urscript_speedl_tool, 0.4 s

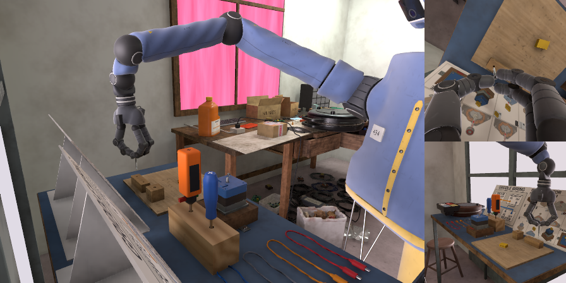R -269 286 871, 6 100 1, 91 -5 -41, 0, tips 0 -13 158, 15 11 160, -15 9 159. Base. Camera 401, 0 26 97, 100 0 0

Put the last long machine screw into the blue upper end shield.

speedl(in_tool([0.011, 0.014, -0.232, 0.00, 0.00, 0.00]), a=5)
rq_move(255)
set_thumb([0.000, 0.000, 0.000])
set_index([0.000, 0.000, 0.000])
set_middle([0.000, 0.000, 0.000])
set_base([0.000, 0.000, 0.000])
